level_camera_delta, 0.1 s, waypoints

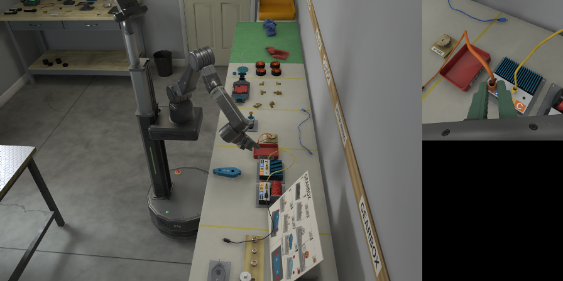R 170 1164 1375, 62 69 37, 51 0 -86, 12. Base. Camera 1350, -3 63 78, 100 5 0

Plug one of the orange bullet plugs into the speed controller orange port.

R516521479498500501488 B500500500
